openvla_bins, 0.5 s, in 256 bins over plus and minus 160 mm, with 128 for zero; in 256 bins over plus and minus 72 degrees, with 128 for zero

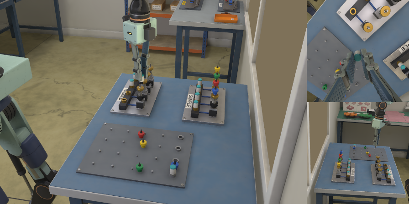R -41 -98 1143, 0 86 51, 64 -39 66, 15. Base. Camera 673, 0 -86 -51

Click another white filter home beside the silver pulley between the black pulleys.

94 119 213 128 104 114 0 128 128 128
